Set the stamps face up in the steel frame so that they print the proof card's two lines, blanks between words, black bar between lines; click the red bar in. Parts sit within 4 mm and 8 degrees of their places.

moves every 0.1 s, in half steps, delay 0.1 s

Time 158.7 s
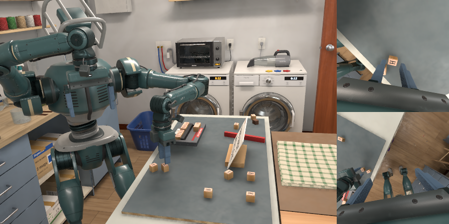C519 R434572473501600500410500457110e361530488 L483635507500600500543500410036e522583571

L500522500
L500510500500498500483
hold
hold
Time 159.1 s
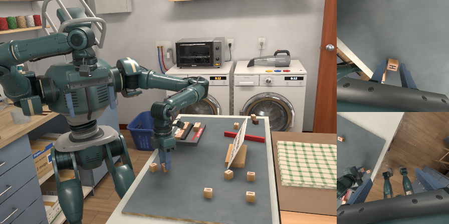C519 R434572473500600500410500457110e361530488 L483640507500600500543500410035e522585572

hold
L500496500
L500476500
L501452502500502500493
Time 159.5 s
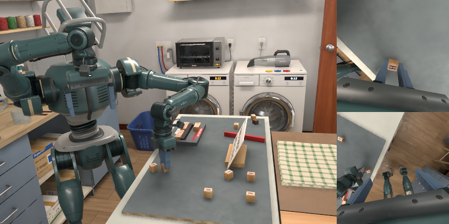C519 R434572473500600500410500457110e361530488 L483640507500600500544500410025e522585572

L504448509500510500504
L511458524501520502500
L520470546501540502500
L531476570500560500500e520482571
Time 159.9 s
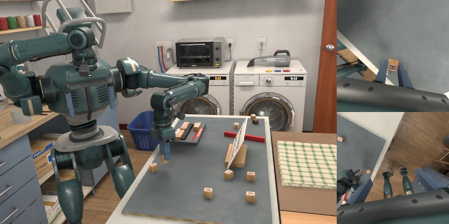C519 R434572473501600500410500457110e361530488 L484631509500600500537500407025e523582574

L539484592500580500500e524478602
L547488606501592502500
L549492614501598502500
L550494616499602503500
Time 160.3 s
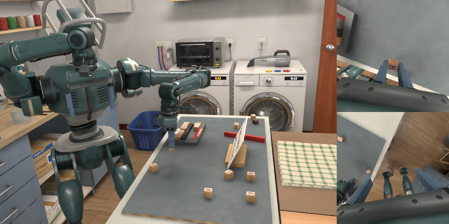C519 R434572473501600500410500457110e361530488 L492627527500600500485500401025e527578593

L548498616501600502500
L549502614500600500500
L549506614500600500500
L548510610498598501500
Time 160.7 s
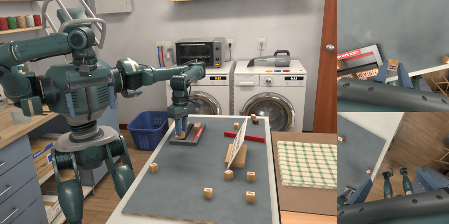C519 R434572473501600500410500457110e361530488 L502626551500600500424500435025e523575623

L547512608498596501500
L546514605500592500500e425480601
L539514588500578500500
L529512566499560498500
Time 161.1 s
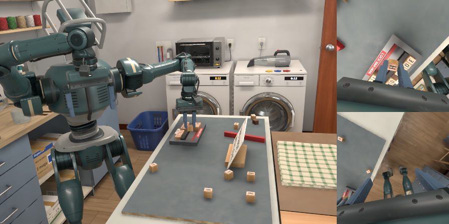C519 R434572473501600500410500457110e361530488 L512629573499600500400499498025e509570649

L517508540499538498500
L510502520502520499500
L505500507
L503500501500502500500
